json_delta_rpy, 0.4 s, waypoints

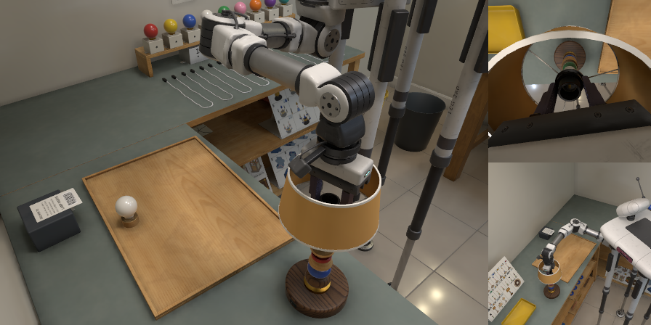R 368 538 265, 0 0 -100, 65 -76 0, 48. Base. Camera 580 1016 762, -10 -78 -61, -99 14 -3

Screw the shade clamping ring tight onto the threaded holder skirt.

{"arm": {"position": {"x": -0.1, "y": -0.1, "z": -1.1}, "rotation": {"roll": 0.5, "pitch": 0.1, "yaw": -27.1}, "grip": 0.35}, "base": {"forward": 0.1, "left": 0.1, "turn_left": 0.0}}
